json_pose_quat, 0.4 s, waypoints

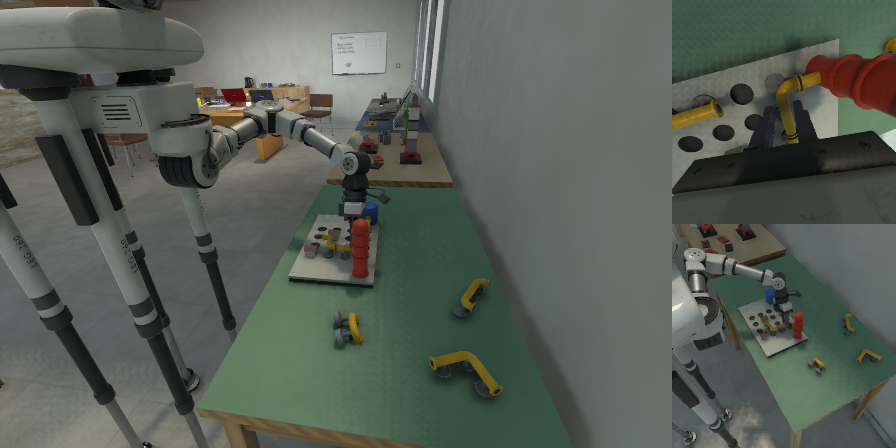R 622 91 68, -1 -27 -96, -6 -96 27, 27. Base. Camera 664 -664 538, -11 87 -47, 99 10 -3
{"arm": {"position": [0.622, 0.091, 0.068], "rotation": [0.138, 0.990, -0.031, -0.002], "gripper": 0.027}, "base": [0.000, 0.000, 0.000]}

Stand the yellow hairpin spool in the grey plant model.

{"arm": {"position": [0.587, 0.078, 0.142], "rotation": [0.091, 0.996, -0.004, 0.003], "gripper": 0.034}, "base": [-0.001, 0.000, 0.000]}
